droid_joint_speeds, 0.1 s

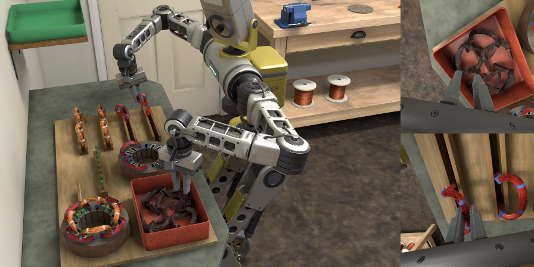R joints 103 66 -109 118 -80 89 -41, 342 -279 108, -19 0 -98, 98 2 -19, 11. L joints 91 91 -81 124 96 -99 -100, 310 380 172, 0 0 -100, 72 -69 0, 21. Torso joints 398. Base. Camera 509 1409 1028, -20 -81 -54, -97 25 -1

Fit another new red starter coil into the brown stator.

[0.22, -0.04, 0.20, 0.06, 0.33, 0.22, 0.57, 1.00, 0.00, 0.00, 0.00, 0.00, 0.00, 0.00, -0.01, 0.81, 0.000, 0.000, 0.000, 0.00]
